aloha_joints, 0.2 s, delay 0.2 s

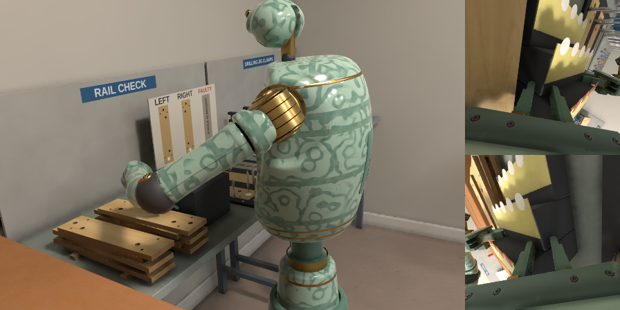R joints 38 75 -68 121 106 -33 50, 362 -211 103, 24 70 -67, -22 -63 -74, 28. L joints 63 26 -80 85 124 -66 42, 424 -23 103, -23 -71 -67, -21 -63 74, 28. Torso joints 409. Base. Camera -88 1117 623, 25 -92 -29, -97 -25 -6
[1.098, 0.455, -1.405, 1.482, 2.162, -1.148, 0.725, 0.26, 0.656, 1.315, -1.181, 2.110, 1.846, -0.578, 0.868, 0.26, 0.409, 0.000, 0.000, 0.000]

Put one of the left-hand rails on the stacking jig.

[1.055, 0.578, -1.437, 1.721, 2.051, -1.064, 0.807, 0.25, 0.577, 1.381, -1.228, 2.274, 1.560, -0.462, 1.044, 0.25, 0.409, 0.000, 0.000, 0.000]
